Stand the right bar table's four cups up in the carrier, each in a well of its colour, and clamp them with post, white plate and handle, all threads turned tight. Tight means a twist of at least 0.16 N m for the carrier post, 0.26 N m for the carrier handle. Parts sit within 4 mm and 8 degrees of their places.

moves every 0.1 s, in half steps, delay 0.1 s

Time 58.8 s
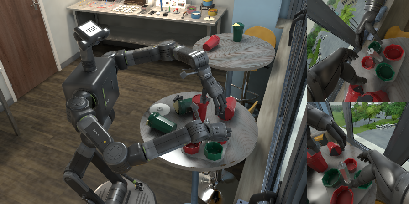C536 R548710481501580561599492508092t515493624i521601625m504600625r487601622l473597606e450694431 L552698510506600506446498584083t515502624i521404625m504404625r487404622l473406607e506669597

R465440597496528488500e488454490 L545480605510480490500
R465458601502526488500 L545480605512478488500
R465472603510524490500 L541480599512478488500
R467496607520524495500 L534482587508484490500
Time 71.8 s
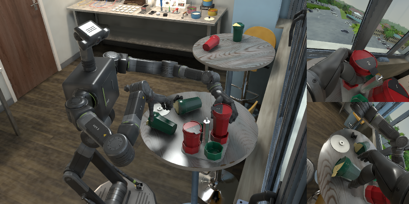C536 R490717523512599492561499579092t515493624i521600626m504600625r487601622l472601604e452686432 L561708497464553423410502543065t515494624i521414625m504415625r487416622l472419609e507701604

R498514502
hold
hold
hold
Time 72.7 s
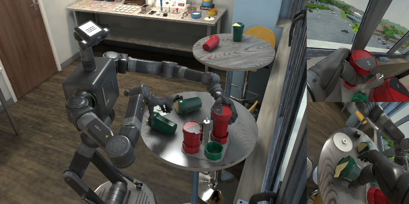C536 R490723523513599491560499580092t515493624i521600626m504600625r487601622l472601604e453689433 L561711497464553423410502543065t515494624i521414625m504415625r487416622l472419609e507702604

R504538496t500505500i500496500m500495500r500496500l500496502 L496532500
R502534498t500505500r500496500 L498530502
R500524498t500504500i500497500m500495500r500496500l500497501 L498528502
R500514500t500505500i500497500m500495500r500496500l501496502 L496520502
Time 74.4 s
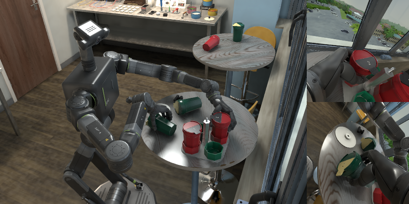C536 R491732522513599491560500580070t515503624i521588626m504588626r488585622l472582610e451694432 L561721497464553423410502543065t515494624i521414625m504415625r487416622l472419609e505708603

Rt501527497i500487499m500493499r500497500
Ri500487499m500493499r500496500
Rt501527497i499484499m500491499l500498500
R498494502 Lt500484500i500509500m500504500r500502500
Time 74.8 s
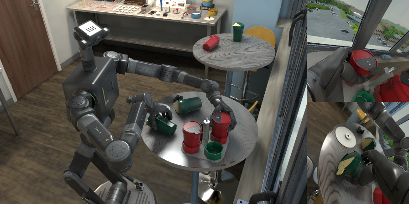C536 R491732522513599491560500580065t516508624i521588625m504587625r487585622l472585610e451694432 L561721497464553423410502543065t515494624i521414625m504415625r487416622l472419609e505708603

R498486502 Lt500499500i500501500m500501500r500501500
R500462500502502500500r500496499 Lt500501500i500499500m500499500r500499500l500499500
R506430496510508500500 Lt500501500i500498500m500498500r500498500l500498500
R514404488518514498500 Lt500501500i500498500m500497500r500497500l500497500
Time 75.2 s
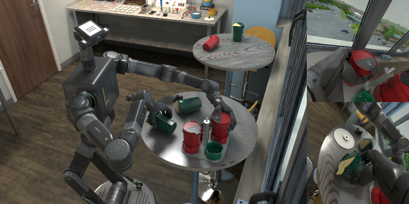C536 R492727522512599492561499579064t516507625i520587625m504586625r487585621l472583610e451692432 L561721497464553423410502543068t515497624i521413625m504414625r487415622l472418609e505708603

R525394481526520497500 L496498502t500502500i500497500m500497500r500497500l500497500
R533396473532524495500 Lt500506500i500493500m500492500r500490500l500490499
R541402465534526495500 Lt500505500l500488497
R549410457534526495500t499526497r501495500 L500496504t500502500
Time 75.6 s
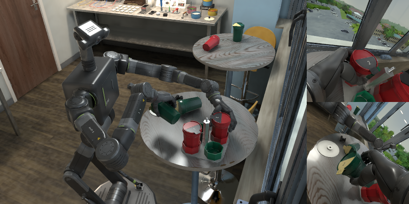C536 R498706518515598510572482568064t516507625i520587625m504586625r487585621l472583610e446686428 L561721497464553423410502543079t515501624i521407625m504408625r487407622l472409609e505708604

R553420451536524495500e461496477 L504490512
R560428444536524493500 L509480526
R562438438536522493500 L515470542502500498500
R568448432538522495500 L518464559508502492500t500505500i500495500m500495500r500495500l499493497e507470532
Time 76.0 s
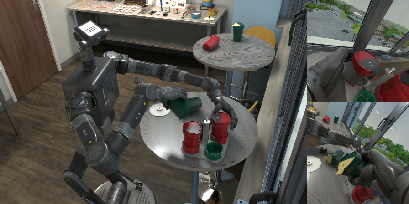C536 R510689507523592531581464547064t516507625i520587625m504586625r488584621l472583610e438686423 L562719500464553423410502543082t515502624i521405625m504405625r487404622l473407608e505708605

R572464426538520497500 L514464570522506483500
R574478424538520499500 L502468576537512473500i500496500l499494497
R572494424540518503500 L484474572543516469500
R570508424542518509500 L468478567541518467500l500498499
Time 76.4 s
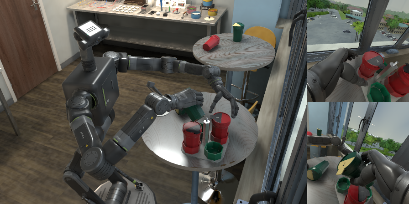C536 R526682492529580552586454523064t515507625i520587625m504586625r488584621l472583610e434690421 L565713514469571437413506549092t515507624i521400625m504400625r487399622l472402606e507699613

R566520430544518513500 L454482563539522467500
R558532440546520515500 L444486563539524467500
R549540451548520517500e502530506 L438490562537524467500e491462556
R541544461548520519500 L432496560535524467500
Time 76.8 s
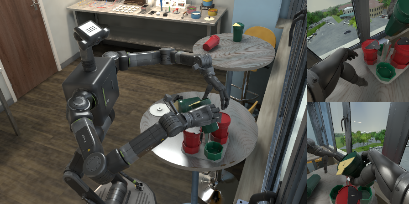C536 R539687478530562572591459497064t515507625i520587625m504586625r488584621l472583610e434697422 L556711528482592464424510564092t515507624i521399625m504400625r487399622l472400605e506691625

R535546471547522521500 L426500558535524467500
R527550481547524523500 L422506556535524467500
R520552489545524523500 L421510554535524469500
R514552492539522521500 L419516552533522469500
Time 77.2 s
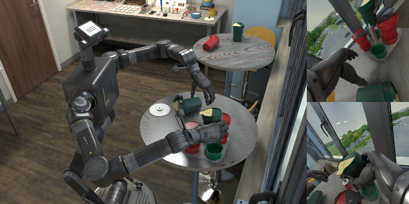C536 R547697473535540585594480471064t515507625i520587625m504586625r488584621l472583610e433703423 L541712541502599490438509578092t515507624i521399625m504400625r487399622l472400605e502685637

R508552498532518517500 L419520548531522469500e479482541
R502544502522512511500e492510500 L425524542529522471500
R498532502 L439526534525518477500
R498510500502502500500 L461522523516512484500
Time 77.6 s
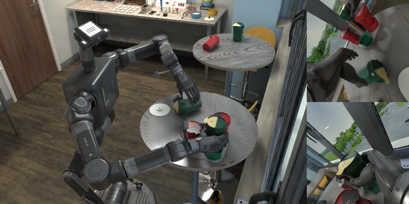C536 R549707472541526588591498458064t515507625i520587625m504586625r488584621l472583610e431707423 L526716551525596510453503588092t515507624i521399625m504400625r487399622l472400605e498682645

R500508502 L484522514
L498512506504502498500
hold
L498500502500500500500
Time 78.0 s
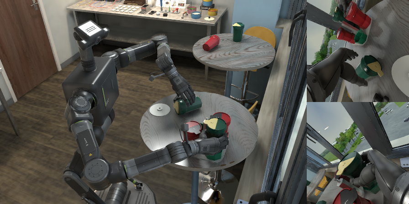C536 R549708472541525587591498458064t515507625i520587625m504586625r488584621l472583610e431707423 L524720554530594515456500590092t515507624i521399625m504400625r487399622l472400605e497682647

Rt499527497i501485499r500496500
hold
hold
hold
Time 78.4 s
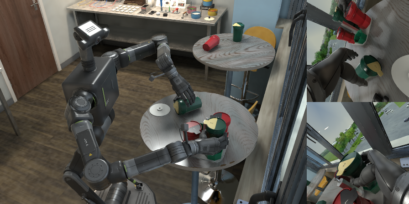C536 R549708472541526587591498458064t514507624i521587625m504586625r487585622l472583610e431707423 L524720554530594514456500590092t515507624i521399625m504400625r487399622l472400605e497682647

L500498500
hold
L498498500
hold
hold
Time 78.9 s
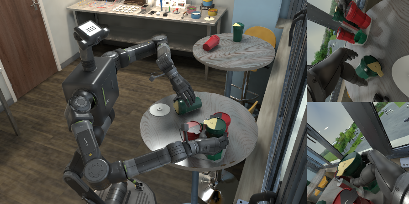C536 R549708472541526587591498458064t514507624i521587625m504586625r487585622l472583610e431707423 L524720554530594514456500590092t515507624i521399625m504400625r487399622l472400605e497682647

R498504504 L500508504
R498512504t502527497 L504520506
R498524504 L508532508
R498530502 L512538508t500497500i500503500m500503500r501502500l500502501
R498534502 L510538508t500495500i500505500m500505500r501505500l500504502
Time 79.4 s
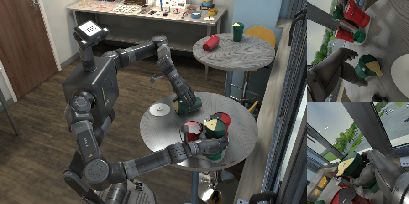C536 R549711472541526587591498458064t514507625i521587625m504586625r487585622l472583610e431709424 L525724554530594514456500590092t515507624i521399625m504400625r487399622l472400605e497684648

R498532502 L510532508t500495500i500505500m500505500r500505500l500504502
R498526504 L506524506500500500500t500495500i500504500m500505500r500505500l500504502
R498522504 L502514504t500495500i500504500m500505500r500505500l500504502
R498512502 L500504502t500495500i500504500m500505500r500505500l500504502
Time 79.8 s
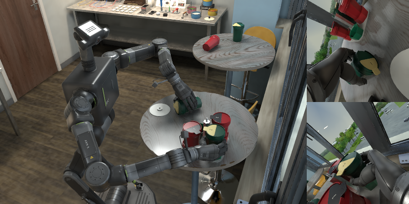C536 R549718472541526587591498458064t515507625i521587625m504586625r487585622l472583610e430713425 L527731555530594514456500590080t515501624i521406626m504406625r488405622l472405607e496688649

R498508500 Lt500495500i500504500m500505500r500505500l500504501
Lt499495500i500505500m500505500r500505500l500504501
Lt500495500i500505500m500505500r500505500l500504500
Lt500501500i500505500m501500500r500505500l500501499
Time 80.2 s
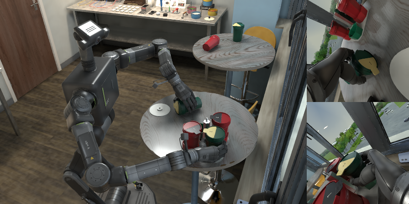C536 R549721472541526587591498458064t515507625i521587625m504586625r487585622l473583610e430715426 L527732556530594514456500590069t515495624i521411625m504412625r488412622l473413610e496689649

Lt500495500i500502500m500501500r500504500l499500499
Lt500483499i500506500m500503499r500501500l499498498
Rt503527497l499500500 Lt501472498i500510500m500506499r500502500
Lt501472497i500512500m500507499r500503500
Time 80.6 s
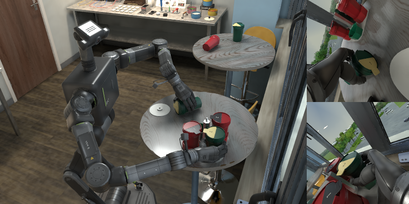C536 R549721472541526587591498458064t515507625i521587625m504586625r487585622l473583610e430715426 L528732556530594514456500590066t516495624i521413625m504413625r488414622l473417611e496689649

Lt501472496i499515499m500509499l500500499
Lt500473496i499516499m500510499l500502500
Rt500514499i500493500m500496499r500498500 L498494502
Rt499500500i500500501m500500501r500501500l501500500 L498484502i500516499
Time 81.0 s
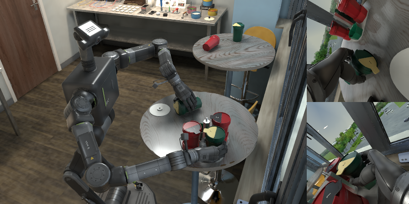C536 R549721472541526587591498458064t516507625i521587625m504586625r487584622l473583610e430715426 L527732556530594514456500590064t516492624i521413625m504413625r487414622l473417609e496689649

Rt500499500i500501500m500501500l500501500 L500472494492494504500
Rt500499500i500501500m500502500r500502500l500502500 L504460482478484507500
Rt500499500i500502499m500502499r500502500 L507454470466474511500
Rt500498500i500503500m500503500r500503500 L509452462460470513500
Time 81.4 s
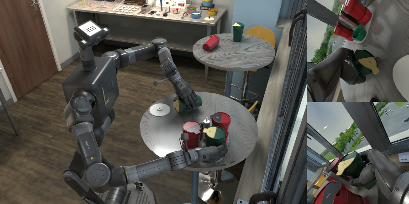C536 R549721472541526587591498458069t516504624i521589626m504587626r487586622l473585609e430715426 L528727554527596509451505587064t516493624i521413625m504413625r487414622l472417609e496688649

R496496498t500493500i500507500m500507500r500509500l500508498 L511452460458468515500
R494494492t500494500i500505500 L511454462456468515500t499473496i500515499m501509499
R488492482l500506498 L509456464456466517500
R481488469l500503499 L509458468456466517500
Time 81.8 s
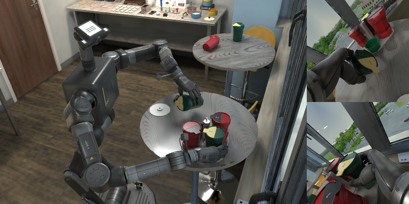C536 R549720471541526587591498458081t516499624i521595625m504594625r487594622l473592608e430715426 L530718544517597485432523569065t516493624i521413625m504413625r487414622l472417609e497690647

R475480451t499506500i500494500m500494500r500494500l500490502 L509460468456466517500e506516486
R476470435t499512500i500489500m500488500r500489500l500487502 L507466468456468515500
R478466431t500512500i500488500m500488500r500489500l500491501 L505470466456468515500
R484466442t500511500i500488500m500488500r500488500l500495500 L505476464456466517500
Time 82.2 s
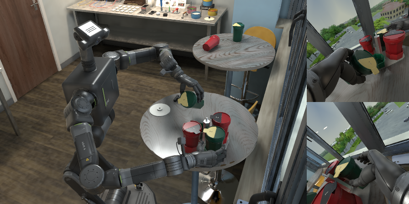C536 R545717461541526587591498458070t515504625i521589625m504589625r487589622l473584609e425714424 L532710536512590458415531542065t515493624i521413625m504413625r487414622l472417609e498694644

R489472456t500510500i500495500m500495500r500495500l500496500e494482492 L505482462455466519500
R495480472t500503500i500495500m500495500r500495500e498484494 L505488458455466519500
R496486486t500503500i500496500m500497500r500496500e500492498 L507492454455466519500
Rt500501500i500499500m500499500r500497500 L505496450455466519500
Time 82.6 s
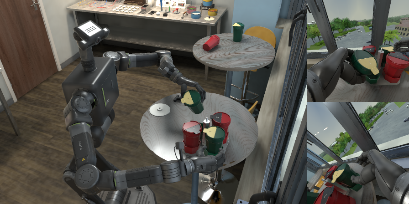C536 R542711451541526587591498458048t515516625i521579625m504578625r487579622l473578609e423712422 L534706527515574435404528510065t515493624i521413625m504413625r487414622l472417609e500702636

Rt501510498i500495499m500497499 L505498446458468517500
Rt500501500i500499500m500499500 L505502444458468517500
Rt500508499i500495500m500497500 L503508448462470517500e498548422
Rt499497500i500501500m500501500 L501512458468474513500
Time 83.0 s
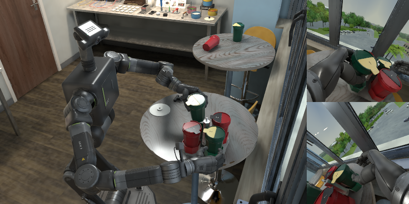C536 R542711450541526587591498458039t516521624i521574625m504575625r487576622l473578609e423711422 L536705514524554419403513480065t515493624i521413625m504413625r487414622l472417609e501714621

Rt500498500m500501500 L501512474480484507500
Rm500501500 L498514490
L500510502498498502500
hold
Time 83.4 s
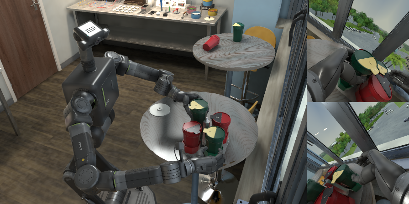C536 R542711450541526587591498458041t515519624i521575625m504575625r487576622l473578609e423712422 L536707507531542415406503467065t515493624i521413625m504413625r487414622l472417609e500721612

hold
hold
hold
L498506504
L498514506
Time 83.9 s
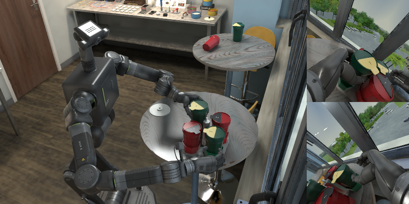C536 R542711450541526587591498458041t515519624i521575625m504575625r487576622l473578609e423712422 L537708507531542415406502467065t515493624i521413625m504413625r487414622l472417609e500721612

L500524506
L500530506
L498534504e492514514
L498532504
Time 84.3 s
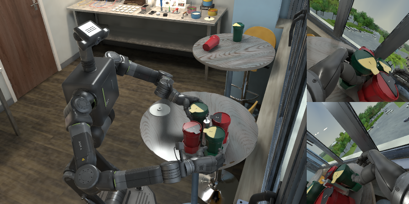C536 R542711450541526587591498458041t515519624i521575625m504575625r487576622l473578609e423712422 L537713508531542415406502467065t515493624i521413625m504413625r487414622l472417609e498724613

L498526504
L498522504
L498512502
L498508502
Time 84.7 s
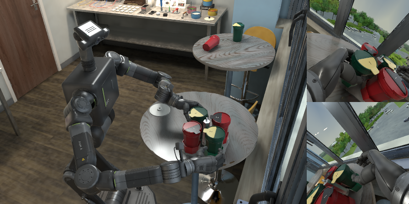C536 R542711450541526587591498458041t515519624i521575625m504575625r487576622l473578609e423712422 L537719508531542415406502467065t515493624i521413625m504413625r487414622l472417609e496727615

hold
hold
hold
R492490512494496498500 L500500502t500486500i500508500m500505500r500502500
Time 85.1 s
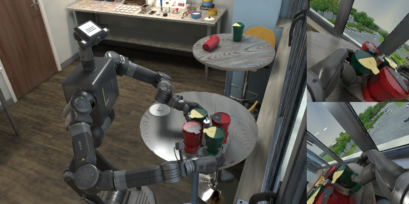C536 R542711450541526587591498458041t515519624i521575625m504575625r487576622l473578609e423712422 L537721508531542415406502467064t515493624i521413625m504413625r488414622l472417609e496728615

R479480521490492494500 Lt499500500i500501500m500501500r500500501
R461460539482486488500 Lt499501500i500499500m500499500r500499500l500499500
R447448555474480483500 Lt499501500i500498500m500498500r500498500l500498500
R436444566468476481500 L498498504500500498500t499501500i500498500m500497500r500497499l500497500
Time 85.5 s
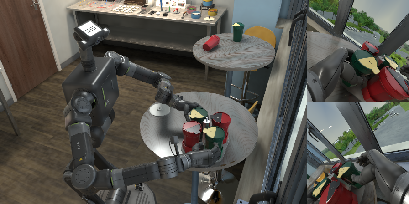C536 R537706456537531588593489465041t515519624i521575625m504575625r487576622l473578609e420710421 L537721508531542415406502467068t516495624i521412625m504412625r487413622l472417609e496728615

R434450574465472479500 L498498504t500502500i500497500m500497500r500497500l500497500
R438460578463468479500 Lt500508500i500493500m500492500r500492500l501493499
R442470582460466481500 Lt500507500i500494500m500494500l501492498
R448480585462464483500 L496494510t500504500i500497500m500497500
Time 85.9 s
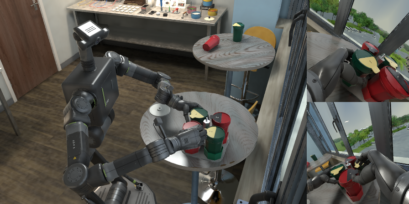C536 R523698471525550583595469491041t515519624i521575625m504575625r487576622l473578609e415706418 L537721508531542415406503467080t515501624i521406625m504406625r487407622l473410608e496728615

R452490585462464483500 L491488520l500497499
R454498589460462483500e526490503 L487480538500502500500t500499500
R454502591460464485500e538488507 L485468554t500502500i500498500m500497500r500497500l499496499
R457508595460464487500e548494511 L486450576506504500500t500504500i500495500m500495500r500495500l499494498
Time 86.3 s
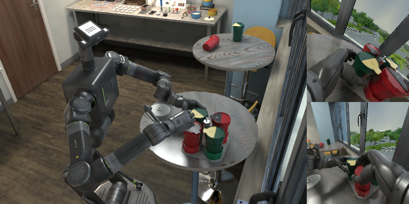C536 R513698488512570571588460525041t515519624i521575625m504575625r487576622l473578609e419704419 L535718513531542415406503467083t515502624i521404625m504405625r487404622l473405607e496727618

R459516599462462487500 L492436590512508500500t500504500
R463520599464462489500 L495428596514512500500e502430592
R463524599464464489500 L495426596514512498500e494422594
R465526601464464489500 L493426596516510496500
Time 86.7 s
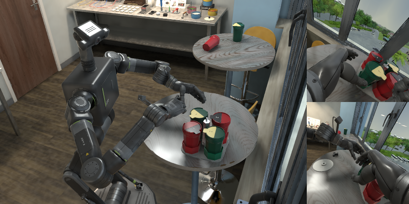C536 R504702507502586551573464558041t515519624i521575625m504575625r487576622l473578609e431703422 L534706532526549417404505473092t515507624i521399625m504400625r487399622l472400605e496717634

R467530603466464489500 L492426594516510496500
R469534605468464491500 L492426594516510496500
R469536607468464491500 L490426594516510494500
R471538609472464491500 L486430594516508492500
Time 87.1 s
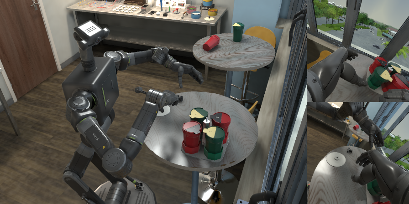C536 R498710528498596528552477582041t515519624i521575625m504575625r487576622l473578609e449702432 L532691552522558421402510481092t515507624i521399625m504400625r487399622l472400605e491702653

R473542611474466491500e586486586 L484430594516508488500e440446570
R475544609476468493500 L482432594516506486500e432448566
R477542603478470493500 L480432593516504486500e428454560
R480540587482474494500 L478434593514502486500
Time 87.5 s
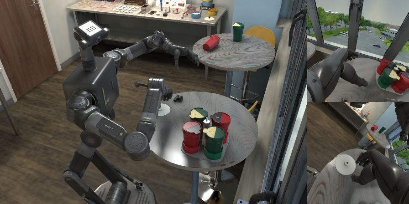C536 R493719551498600509529492595041t515519624i521575625m504575625r487576622l473578609e467700450 L529677572523565428403521487092t515507624i521399625m504400625r487399622l472400605e478691668

R484534564486480496500 L476434591512500484500
R491528534492488498500 L476436591510498484500
R496516510 L476440587510496486500
R498508496 L480448575506496490500
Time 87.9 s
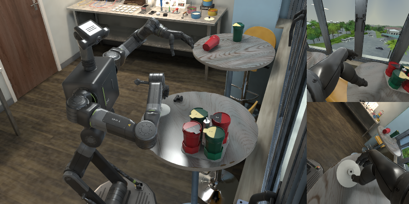C536 R491726562500600499517501599041t515519624i521575625m504575625r487576622l473578609e475699464 L525664593531568434406532489092t515507624i521399625m504400625r487399622l472400605e461685679

L484456560504498492500
L491468542
L495480526
L498492510
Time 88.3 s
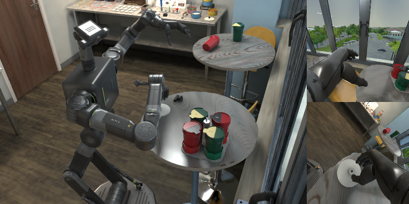C536 R491727562500600500517500599041t515519624i521575625m504575625r487576622l473578609e475700464 L522656604535568436408537488092t515507624i521399625m504400625r487399622l472400605e449682684

hold
R498498498
hold
hold
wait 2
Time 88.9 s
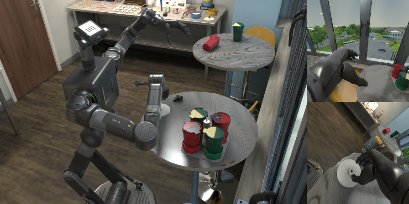C536 R491727562500600500517500599041t515519624i521575625m504575625r487576622l473578609e475700464 L522656605535568436408536488092t515507624i521399625m504400625r487399622l472400605e448681684

R498498496 L500498494
R498498494
hold
hold
hold
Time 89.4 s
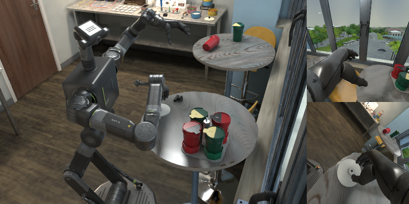C536 R491727561500600500517500599041t515519624i521575625m504575625r487576622l473578609e475700464 L523656605535568436408536488092t515507624i521399625m504400625r487399622l472400605e449681684

R498508498
R500516498
R500526496
R500534496t500502500i500498500m500497500r500497500l500498500
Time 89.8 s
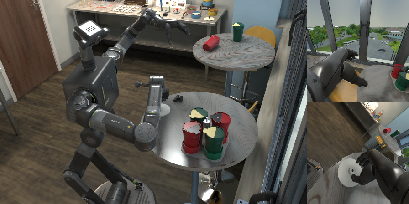C536 R491729562500600500517500599041t515519624i521575625m504575625r487576622l473578609e475701464 L523656605535568436408536488092t515507624i521399625m504400625r487399622l472400605e449681684

R498534496t500504500i500496500m500495500r500494500l500495500
R498530498502500500500m500495500
R498520498t500504500i500496500m500495500r500494500l499495500
R498512498i500496500m500495500r500494500l499495500
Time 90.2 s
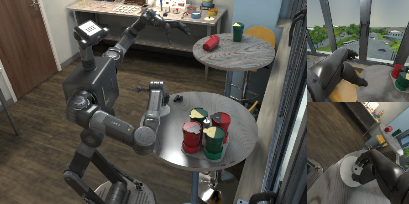C536 R491736561500600500517499599033t515522624i521571625m504570625r487571622l473573609e473706463 L523656605535569436408536488092t515507624i521399625m504400625r487399622l472400605e449681684

Rt500503500m500495500r500494500l500495500
Rt500503500i500496500m500495500r500494500l500495500
Rt500503500m500501500r500494500l500495500
Rt500500501i500496501m500501500r500494500l500495500
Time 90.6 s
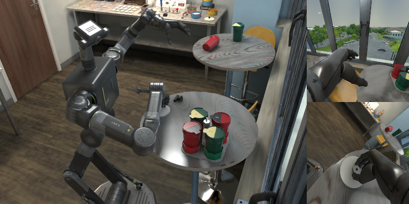C536 R491737561500600501517499599026t515525624i521567625m504565626r487563622l472567609e473707463 L523656605535568436408536488092t515507624i521399625m504400625r487399622l472400605e449681684

Rt500499500i500496500r500494500l500495500
Rt500505499i500498499m500497499r500501500l500498500
Rt501516496i499495498m500495499
Rt502524493i499492497m500493498l500501500
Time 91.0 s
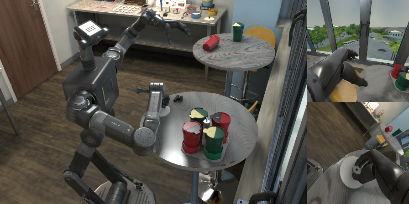C536 R491737561500600500517500599024t515526624i521565625m504565625r487559622l472562609e473707463 L523656605535568436408536488092t515507624i521399625m504400625r487399622l472400605e449681684

Rt502521494i499490497
R498494498t502521493i500487496m501491497r500499500l500499500
R498486498
R508468486t501521493
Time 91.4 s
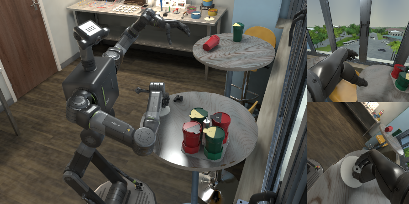C536 R491737561500600501517499599021t516529624i522566625m504565625r487560622l472562609e473707462 L523656605535569436408536488092t515507624i521399625m504400625r487399622l472400605e449681684

R525448465498502500500i499486496l500499500
R541430445498504500500
R550422433498504500500t502523493m500490497
R554420429498504500500t502523492
